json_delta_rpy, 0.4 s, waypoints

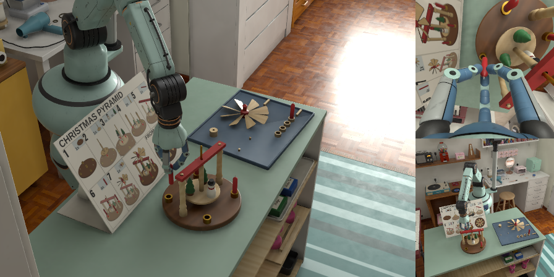R 461 -284 140, -2 1 -100, 96 -27 -3, 9, tips 0 -13 146, 10 6 146, -10 6 146. Base. Camera 1097 -1313 1114, -36 72 -59, 89 45 0

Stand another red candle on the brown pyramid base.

{"arm": {"position": {"x": -3.0, "y": -14.3, "z": -29.9}, "rotation": {"roll": -0.4, "pitch": 0.0, "yaw": 0.4}, "grip": 0.00, "thumb": {"thumb_x": 0.0, "thumb_y": 10.0, "thumb_z": -4.7}, "index": {"index_x": -11.8, "index_y": -7.5, "index_z": -6.8}, "middle": {"middle_x": 12.0, "middle_y": -7.4, "middle_z": -6.8}}, "base": {"forward": 0.0, "left": -0.3, "turn_left": 0.0}}
